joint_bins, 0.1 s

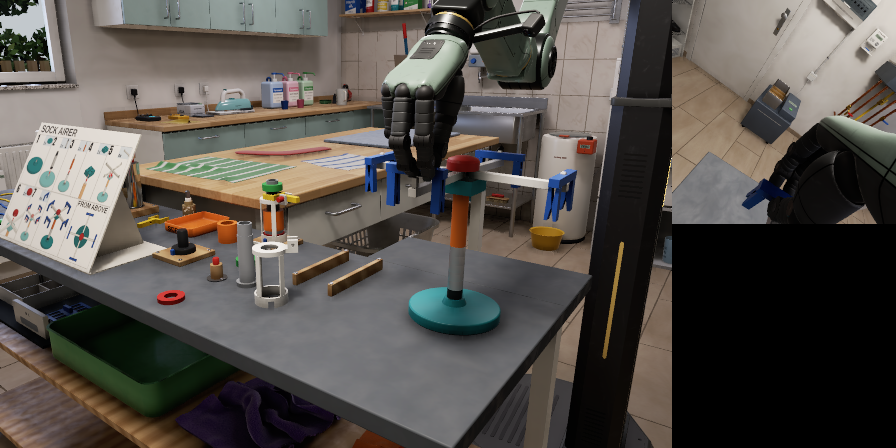R joints -90 38 76 -6 -78 7, 83 729 278, 2 -1 -100, 15 99 -1, 9, tips 19 42 149, 31 69 150, 9 70 150, -14 52 67. Torso joints 787. Base. Camera -190 1375 402, 52 -81 -28, -84 -54 0

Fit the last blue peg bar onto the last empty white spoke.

128 127 128 128 128 128 0 128 128 128 128 128 128 128 128 128 128 128 128 128 128 128 128
